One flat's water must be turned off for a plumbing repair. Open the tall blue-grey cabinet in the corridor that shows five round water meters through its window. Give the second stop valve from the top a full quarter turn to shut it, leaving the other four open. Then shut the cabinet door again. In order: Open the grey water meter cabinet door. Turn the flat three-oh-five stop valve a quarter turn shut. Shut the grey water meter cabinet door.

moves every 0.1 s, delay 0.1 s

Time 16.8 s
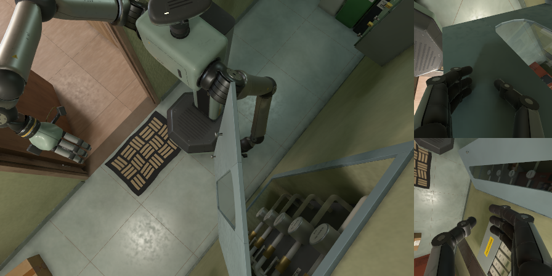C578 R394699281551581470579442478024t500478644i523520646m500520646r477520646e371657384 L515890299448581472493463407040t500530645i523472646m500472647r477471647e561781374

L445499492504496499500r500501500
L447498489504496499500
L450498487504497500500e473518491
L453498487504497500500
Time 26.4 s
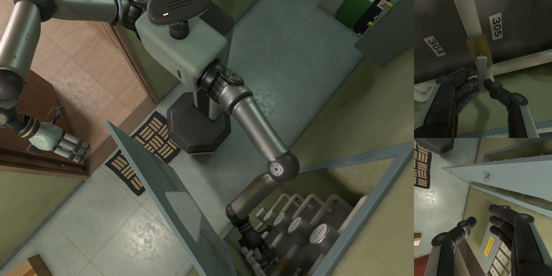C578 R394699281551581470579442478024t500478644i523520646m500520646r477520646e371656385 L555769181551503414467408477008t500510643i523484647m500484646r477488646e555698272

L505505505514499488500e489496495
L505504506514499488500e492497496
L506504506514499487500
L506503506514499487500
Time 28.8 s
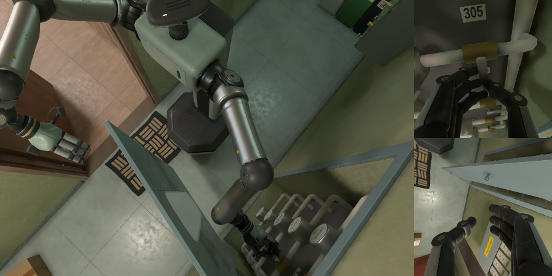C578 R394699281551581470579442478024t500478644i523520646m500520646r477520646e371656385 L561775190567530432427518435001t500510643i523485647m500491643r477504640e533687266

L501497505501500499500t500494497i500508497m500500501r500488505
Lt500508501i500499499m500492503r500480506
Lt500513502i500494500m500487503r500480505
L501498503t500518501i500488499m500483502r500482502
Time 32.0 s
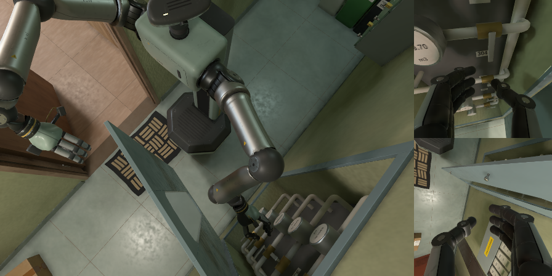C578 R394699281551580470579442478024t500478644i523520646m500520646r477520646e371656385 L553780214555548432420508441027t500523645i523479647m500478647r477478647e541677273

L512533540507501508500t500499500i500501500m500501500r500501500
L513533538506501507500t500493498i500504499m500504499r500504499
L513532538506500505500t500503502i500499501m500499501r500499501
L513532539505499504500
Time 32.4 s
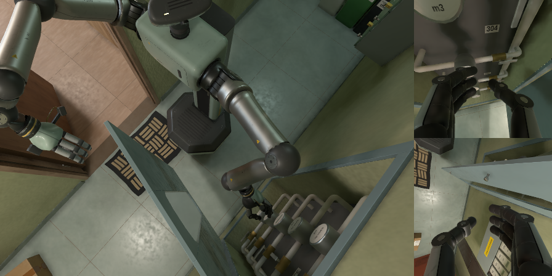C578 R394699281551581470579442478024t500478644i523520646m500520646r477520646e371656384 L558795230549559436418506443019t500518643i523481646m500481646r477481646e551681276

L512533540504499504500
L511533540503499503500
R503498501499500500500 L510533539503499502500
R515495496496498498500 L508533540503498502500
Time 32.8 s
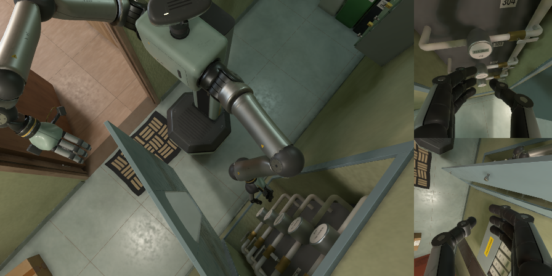C578 R394698281551580469579442478024t500478644i523520646m500520646r477520646e371656385 L563810247547565440419505442023t500521645i523480647m500480647r477480646e558692276

R528493491494496496500 L507533541504498502500
R539494484491494493500 L505533541504498501500
R545496479489493491500 L504533541504498500500
R548495480488492489500 L501533542504498500500
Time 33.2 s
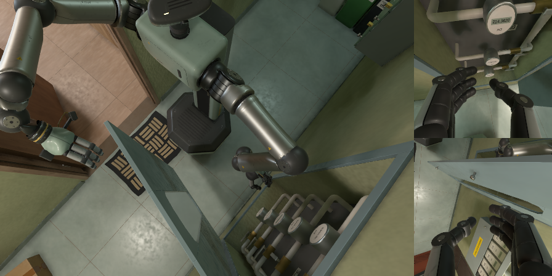C578 R410696273561571465574433492024t500478644i523520646m500520646r477520646e368663380 L565825264548569446421507439023t500521645i523480647m500480647r477480647e570711281

R548494486489491488500 L500532542503498500500
R542494494491492489500 L498531543504497500500
R535494500493494492500 L496531543504497499500
R524496504495496496500 L494530543504498499500e518549546
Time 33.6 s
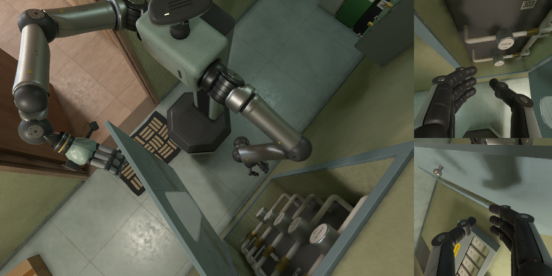C578 R429693269574557464563423509024t500478644i523520646m500520646r477520646e365672375 L565840282551572452424512437023t500521645i523480647m500480647r477480647e582735298

R516498507498498498500e499502499 L493529544504498498500e512542543
R514499510499498499500 L492528544504497498500e505540540
R517499513 L489528544505497498500
R524500517498498500500 L487528544505498498500
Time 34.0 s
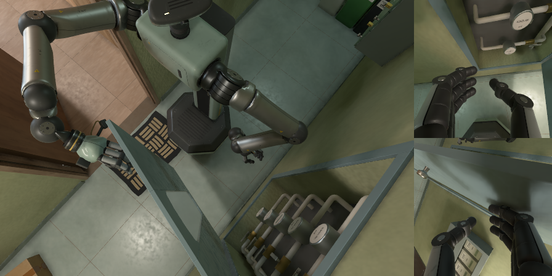C578 R436693272576555465562422513024t500478644i523519646m500520646r477520646e363673375 L561853301555573459427519435023t500521645i523480647m500480647r477480647e585753316

R529499521498498500500 L486527544504498497500
R535500523498498500500 L485527543504498497500
R539499523497498499500 L484527544505497497500
R545499523497498499500e501501498 L483526542505497496500
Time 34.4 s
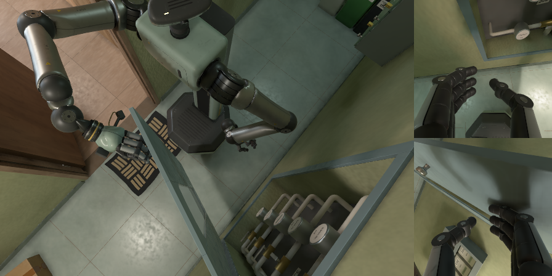C578 R451693281577553465561423518024t500478644i523519646m500520646r477520646e362674376 L555865319560573467430527433023t500521645i523480647m500480647r477480647e579769331

R549499523496498499500e504499496 L481525542505497496500
R552499523496498498500e507501491 L479524542505498495500
R553499521496499497500e509502488 L478524541505498495500
R553499518495500497500e512500485 L479521535504497495500
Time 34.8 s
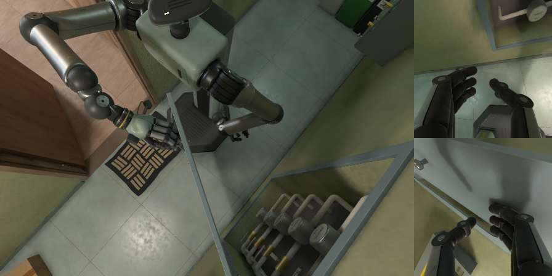C578 R473693290579549464558422523024t500478644i523519646m500520646r477520646e365674373 L546876337566570475435537433023t500521645i523480647m500480647r477480647e568782344

R553499516495500496500e516499483 L483516526503498496500
R554500514495500496500 L490509516502499498500
R553501511495500496500
R551499508495500496500
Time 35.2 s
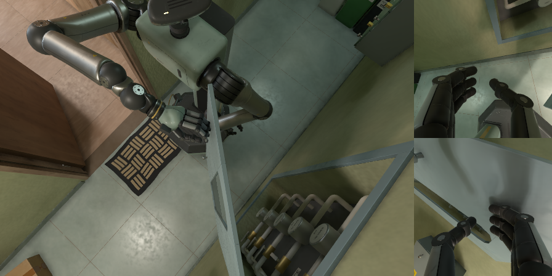C578 R496693295582542461554421529024t500478644i523519646m500520646r477520646e374673365 L541881344570568478438542433023t500521645i523480647m500480647r477480647e561787348

R548499507495500496500
R542500505495501496500e525499483
R538500504496501495500e525499485 L498501501
R534500503497501496500 L488510499502498497500
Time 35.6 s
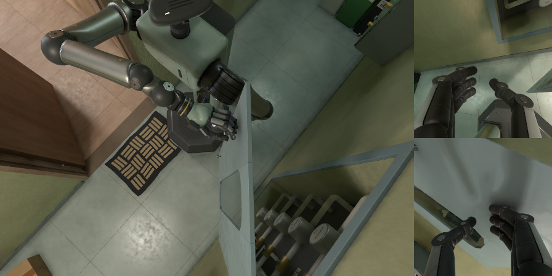C578 R516693297584534458550420533024t500478644i523520646m500520646r477520646e385673357 L542881344569569478438541433023t500521645i523480647m500480647r477480647e561787348

R531500501497501497500 L477519495504497493500
R527499500497501497500 L469525486505496491500
R524499500497500497500 L466527475505496490500
R521499500497500497500 L469522464505497489500
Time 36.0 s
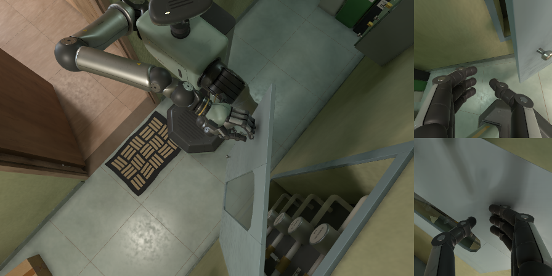C578 R528692296585529456546419536024t500478644i523520646m500520646r477520646e395673352 L530891338579560487448553433023t500521645i523480647m500480647r477480647e541797347

R517500501498501498500 L475515457504498489500
R500499504 L484508451503498490500
R481497507t500497500i500503500m500503500r500503500e481499508 L493503449502499491500
R464496510t500494500i500506500m500506500r500506500e467501513 L500497448501500492500
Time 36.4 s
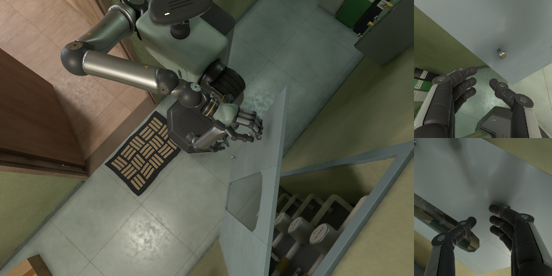C578 R529692296585527454545419537025t500478644i523520646m500520646r477520646e395674352 L523896317588547492459565435023t500521645i523480647m500480647r477480647e519801332

R457495510t500491500i500509500m500509500r500509500e462504516 L506493449501501493500
R461495509t500489500i500511500m500511500r500511500e466505516 L511492453501500494500
R472497507t500488500i500512500m500512500r500512500e474505513 L514493460500500495500
R486498504t500487500i500512500m500512500r500512500e485503508 L516495472
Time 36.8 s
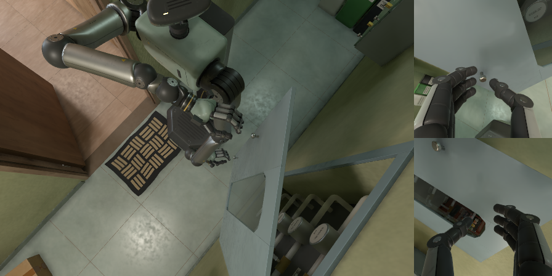C578 R512691299585526454545419537046t500468645i523531646m500531646r477531646e380675358 L527893297592538493466569436023t500521645i523480647m500480647r477480647e512798319

R497500503t500488500i500512500m500512500r500512500e495501503 L515498486e500496489
Ri500508500m500508500r500508500e498501501 L515499494500501500500e502497494
L516499497500500499500e507498497
R499499502 L520499498e513499498
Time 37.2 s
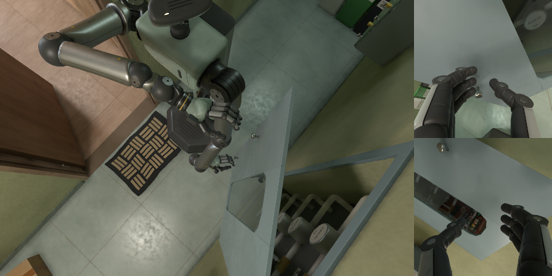C578 R512691300585527454545419537067t500457645i523542647m500542647r477542647e379675359 L534892292592538493467570437023t500521645i523480647m500480647r477480647e514796316

L526499498
L531499495
L537499492
L541499489i500498501
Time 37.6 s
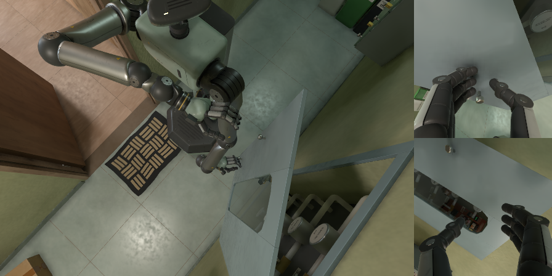C578 R512691300585527454545419537069t500456645i523542646m500543646r477543646e379675359 L546892290593537493467570436023t500521645i523481646m500480647r477480647e522795314

L544498487499501501500
L545497484i500498501
L544497483500501502500
L539497482
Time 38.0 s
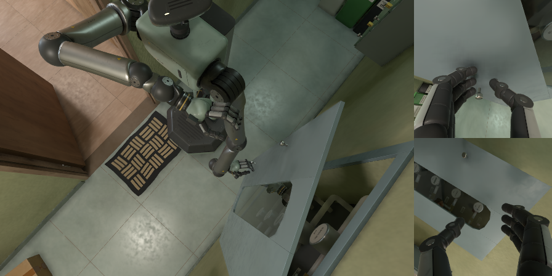C578 R512691299585527454545419537069t500456645i523542646m500543646r477543646e379675359 L566892283592538491465569436023t500521645i523480647m500480647r477480647e533791310

L536497482500500503500
L532497483500500503500i500500499
L529497484500501503500
L525498484500501503500
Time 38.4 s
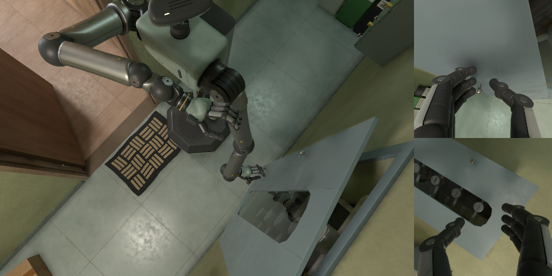C578 R512691299585527454545419537069t500456645i523542646m500543646r477543646e379675359 L580892275590542491462568437023t500521645i523480646m500480647r477480647e540787305

L522498486500501502500
L520497487500501502500
L519497488500501502500
L516497489500501502500
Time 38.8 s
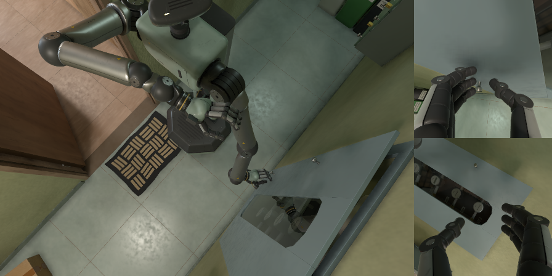C578 R512691299585527454545419537069t500456645i523542646m500543646r477543646e379675359 L589891268589544490459567438023t500521645i523480646m500480647r477480647e543784303

L511499493500500502500t500502500i500499500m500498500r500498500
L496502504t500506500i500495500m500495500r500495500
L478507518t500509500i500492500m500492500r500492500
L465511528t500511500i500490500m500490500r500489500e492511513
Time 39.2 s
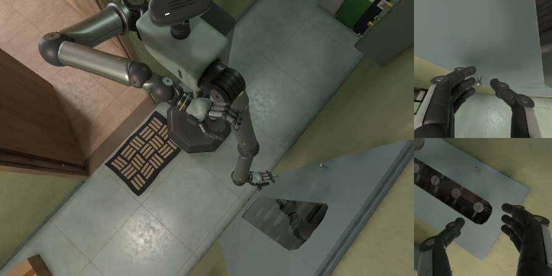C578 R512691299585527454545419537069t500456645i523542646m500543646r477543646e379675359 L588893270588546490458566438031t500525645i523476646m500476647r477476647e542784303

L461513532t500512500i500489500m500488500r500488500
L463512530t500512500i500488500m500488500r500488500
L470509524t500513500i500488500m500488500r500488500
L484504514t500513500i500488500m500488500r500488500
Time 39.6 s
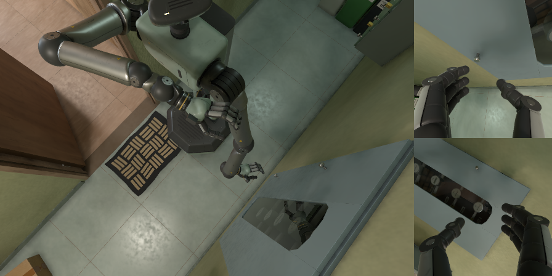C578 R512691300585527454545419537069t500456645i523542646m500543646r477543646e379675359 L572898281588546490458566438058t500538645i523463646m500463647r477463647e537790309

Lt500512500i500489500m500489500r500489500
L501499501r500493500
hold
L499499501
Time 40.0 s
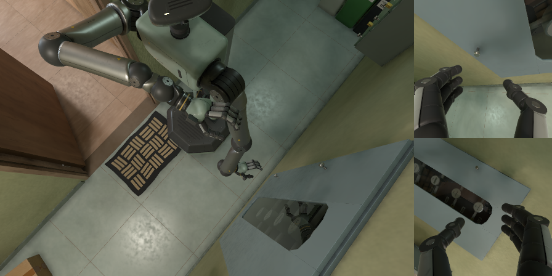C578 R512691299585527454545419537069t500456645i523542646m500543646r477543646e379675359 L571899282588546490458566438079t500549645i523452646m500452647r477453647e536790309

hold
R498499502
L499499500
R499499502
hold
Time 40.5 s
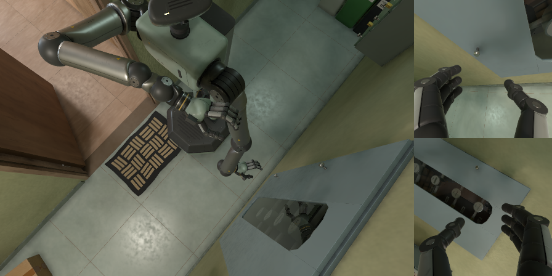C578 R511691299585527454545419537069t500456645i523542646m500543646r477543646e379675359 L571899282588546490458566438080t500550645i523452646m500452647r477452647e536790309

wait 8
L500499501
hold
hold
L500499501
hold
hold
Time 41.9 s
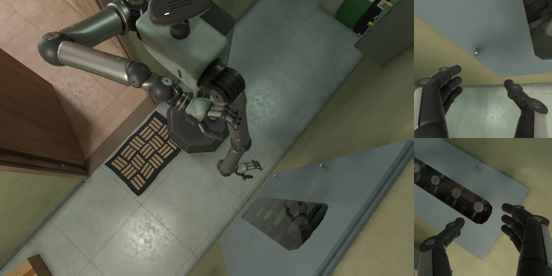C578 R511691299585527454545419537069t500456645i523542646m500543646r477543646e379675359 L571899282588546490458566438080t500550645i523452646m500452647r477452647e536790309

done
